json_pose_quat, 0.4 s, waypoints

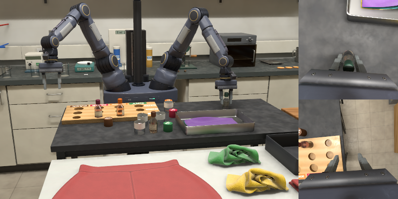R 404 -484 171, 25 0 -97, -1 -100 0, 59. L 406 439 47, 17 0 -98, -1 -100 0, 39. Base. Camera 2005 -223 550, -95 14 -28, 15 99 -1
{"right": {"position": [0.404, -0.484, 0.171], "rotation": [0.001, -0.992, 0.006, -0.124], "gripper": 0.059}, "left": {"position": [0.406, 0.439, 0.047], "rotation": [0.000, 0.996, -0.007, 0.088], "gripper": 0.039}, "base": [0.000, 0.000, 0.000]}

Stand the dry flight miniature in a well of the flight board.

{"left": {"position": [0.406, 0.438, 0.055], "rotation": [0.000, 0.996, -0.007, 0.087], "gripper": 0.035}}
